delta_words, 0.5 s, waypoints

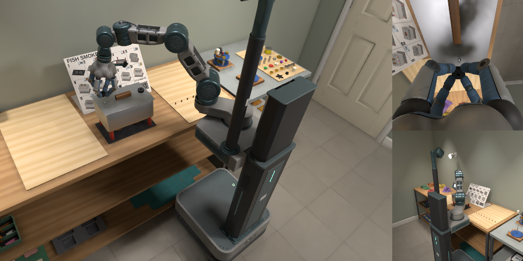R -355 814 1088, -15 99 -9, -24 -12 -96, 24, tips 0 -19 157, 22 0 157, 0 23 157, -21 0 158. Base. Camera 1063, 6 68 73, 100 -9 0

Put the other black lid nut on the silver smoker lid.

R right 3 down 20 tipaway 3 ccw 17 tipleft 2 close 15t500515493i480500490m500477489r524500487 B500500500
